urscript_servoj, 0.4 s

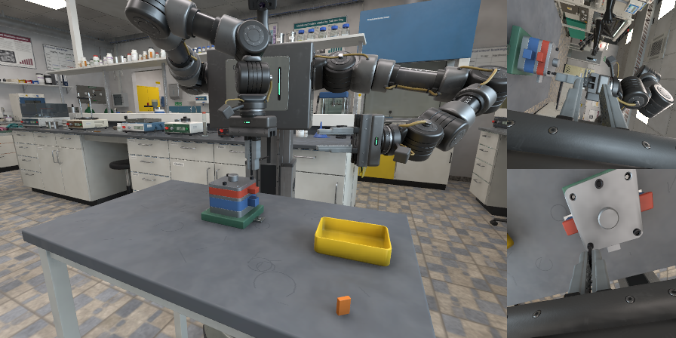R joints 109 -10 -104 107 -67 13 43, 379 58 130, 0 0 -100, -26 -97 0, 4. L joints 42 80 -75 126 6 31 -29, 403 226 200, 26 -97 0, 0 0 100, 24. Torso joints 756. Camera 987 234 267, -94 -27 -23, -27 96 0
servoj([1.9018, -0.1759, -1.8215, 1.8746, -1.1752, 0.2191, 0.7459]) # right
rq_move(245) # right
servoj([0.7286, 1.3904, -1.3029, 2.2012, 0.1113, 0.5436, -0.5137]) # left
rq_move(198) # left
set_torso([0.756])

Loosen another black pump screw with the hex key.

servoj([1.8947, -0.1776, -1.8276, 1.8718, -1.1727, 0.2125, 0.7400]) # right
rq_move(255) # right
